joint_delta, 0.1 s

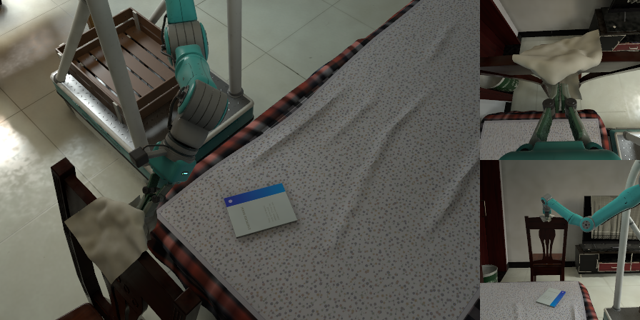R joints 34 47 74 -36 -92 45, 897 -561 990, 0 -70 -71, -100 -1 0, 2. Camera 1319 -727 1761, -40 40 -82, 71 71 0

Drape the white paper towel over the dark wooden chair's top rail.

R500500500500500500499
